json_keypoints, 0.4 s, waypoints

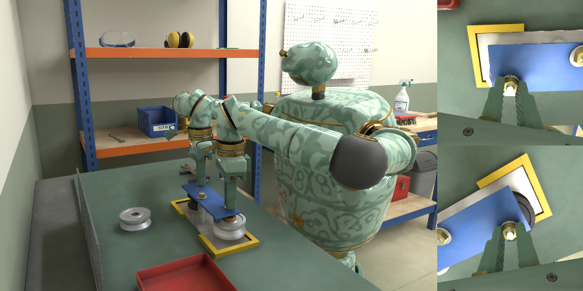R 461 -74 113, -1 0 -100, -27 -96 0, 16. L 464 96 114, 0 0 -100, -27 -96 0, 16. Base. Camera 822 716 446, -45 -85 -26, -88 47 0
{"right": {"points": [462.0, -74.2, 233.5, 466.0, -56.9, 113.4, 456.1, -91.8, 113.5]}, "left": {"points": [463.8, 96.1, 234.0, 458.7, 78.1, 114.1, 468.6, 113.1, 114.0]}, "base": [0.0, 0.0, 0.000]}

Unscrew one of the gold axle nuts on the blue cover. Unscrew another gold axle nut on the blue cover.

{"right": {"points": [461.3, -75.0, 233.5, 456.4, -65.5, 113.5, 465.7, -83.2, 113.4]}, "left": {"points": [463.7, 95.3, 234.1, 467.8, 86.7, 114.1, 458.6, 104.5, 114.2]}, "base": [0.4, 0.4, 0.000]}
